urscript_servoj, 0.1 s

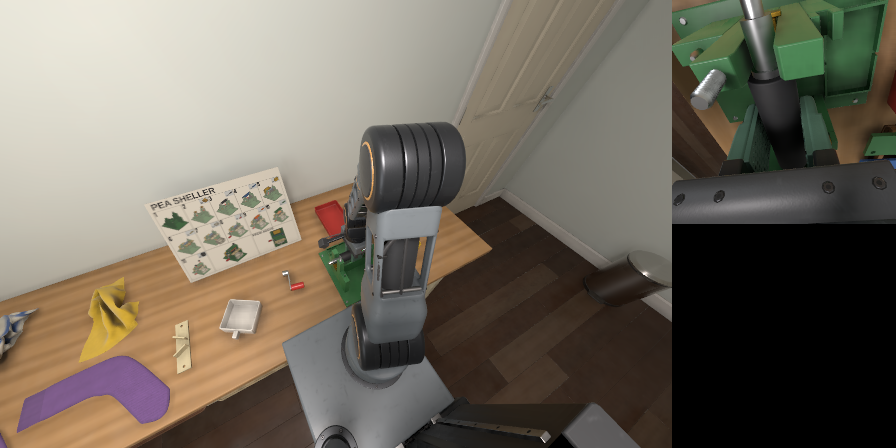R joints 21 13 141 0 26 70, 329 -104 121, 0 0 -100, 100 -3 0, 29. Torso joints 584. Base. Camera 7 131 756, 56 -29 -78, -46 -89 0
servoj([0.3683, 0.2298, 2.4527, -0.0016, 0.4588, 1.2298])
rq_move(176)
set_torso([0.584])
set_base([0.000, 0.000, 0.0000])

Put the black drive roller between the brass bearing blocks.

servoj([0.3681, 0.2808, 2.4546, -0.0023, 0.4054, 1.2310])
rq_move(253)
set_base([0.000, 0.000, -0.0002])
